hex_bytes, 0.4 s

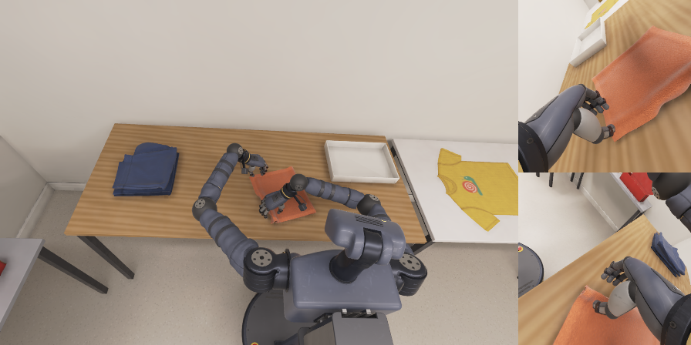R 136 1093 580, 3 100 1, -96 3 -29, 47, tips 15 16 124, 21 78 125, 4 78 125, -12 78 122, -27 80 109. L 66 1091 803, 5 100 1, -96 5 -29, 32, tips 15 -23 124, 21 -70 125, 4 -71 125, -13 -71 121, -28 -72 109. Base. Camera 1152, 5 80 60, 100 -7 0

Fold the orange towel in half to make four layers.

8357098648598047FD7BD8008008008008008008008008008008008007FF814802800800800800800800A9F800800800800800800800800800800800800800800800800800800
